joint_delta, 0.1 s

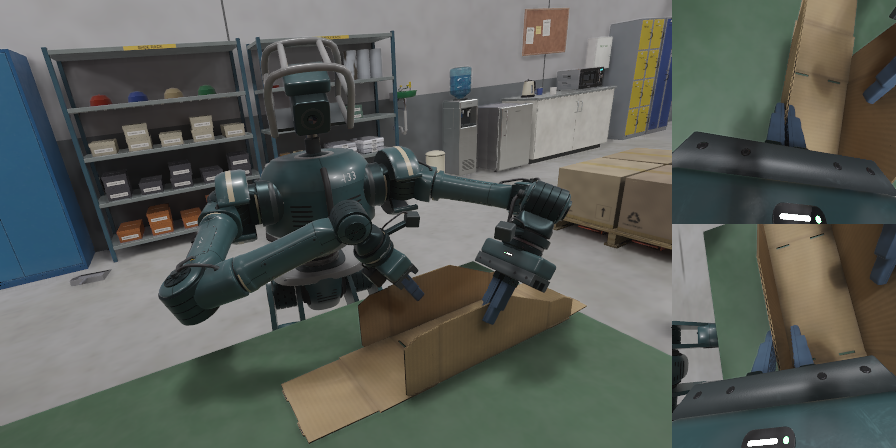R joints 77 17 -70 104 -88 75 -16, 375 97 94, -10 56 -82, 98 18 0, 20. L joints 73 53 -60 97 -77 79 -37, 499 176 94, 11 -56 -82, -98 -18 -1, 2. Torso joints 254. Base. Camera 962 -172 475, -92 21 -34, 25 96 -10

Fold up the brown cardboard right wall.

R500500500499500501500499 L498497499492502501489498 B500500500
